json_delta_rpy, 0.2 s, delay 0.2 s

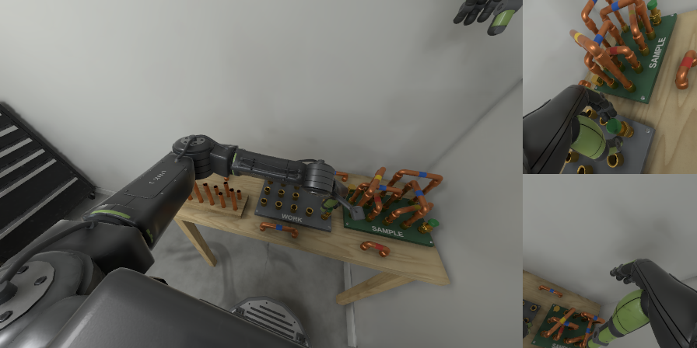R 551 -182 522, 0 0 -100, 100 -4 0, 96, tips 15 -12 123, 21 106 124, 4 106 125, -13 107 122, -28 104 102. L 458 -86 65, -1 0 -100, -81 59 1, 31, tips 15 -24 124, 23 -70 125, 7 -70 125, -10 -40 66, -22 -39 60. Base. Camera 99 25 559, 64 22 -74, 32 -95 0

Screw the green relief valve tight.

{"right": {"position": {"x": 0.0, "y": -1.6, "z": -0.2}}, "left": {"position": {"x": 0.0, "y": -1.0, "z": 0.5}, "rotation": {"roll": -0.2, "pitch": -0.4, "yaw": 8.8}}}
